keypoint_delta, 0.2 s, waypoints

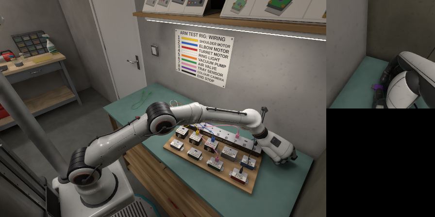R 536 722 521, 34 91 25, 64 -3 -77, 8, tips 24 45 155, 25 88 157, 9 61 105, -14 57 94, -30 55 84. Base. Camera 731, -4 60 80, 100 7 0

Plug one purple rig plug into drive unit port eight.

R501509503495503499500503492t500500500i501499500m500500500r500500499l500500500 B500500500
